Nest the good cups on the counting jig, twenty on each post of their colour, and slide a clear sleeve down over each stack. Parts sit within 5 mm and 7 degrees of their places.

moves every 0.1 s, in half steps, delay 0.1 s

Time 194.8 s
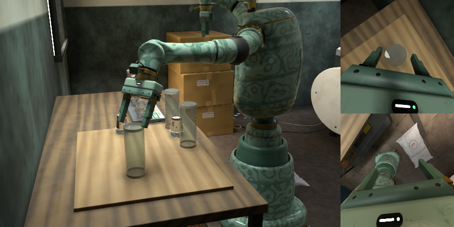C518 R548549754500600501526499597110e599511804 L471587492472587459418500557079e553540542

L503540499
L502522501
L500508500
hold
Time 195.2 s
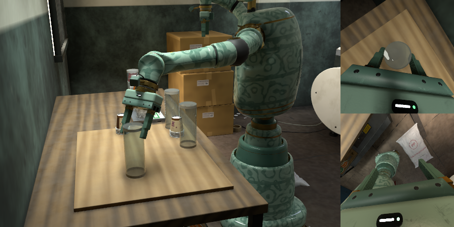C518 R548549754500600501526499597110e599511804 L471594492472587459418500557065e553541542

hold
hold
L502498501500500500497
L504498500500500500496
hold
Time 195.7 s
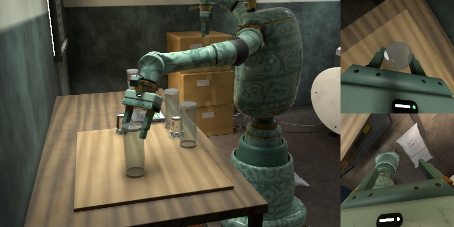C518 R548549754500600501526499597110e599511804 L471593492472587459418500557062e553541542

hold
hold
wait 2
L500476511
L498452525500504500500
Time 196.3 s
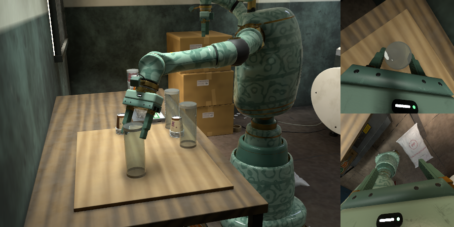C518 R548549754500600501526499597110e599511804 L471592492472587459418500557061e554540542

L494440552500510500500
L491440574500512500500
L490444593500514500500
L489452601500518500500
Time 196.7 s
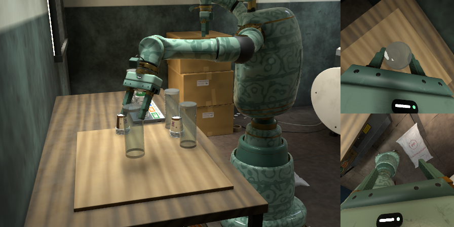C518 R548549754500600501526499597110e599511804 L470579507468586461423500564061e558538541

L489458606502518501500
L489464608503518499500
L488468609501518498500
L487470611501520498500
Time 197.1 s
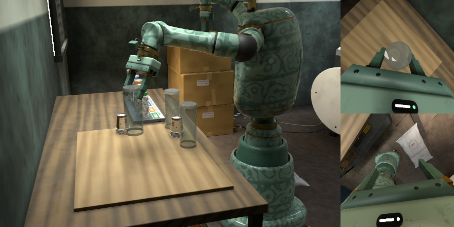C518 R548549754500600501526499597110e599511804 L468571530463586465432500573061e558537541

L489470612502520501500
L489470612502520501500
L489470612503518499500
L489472612501518498500e452502517
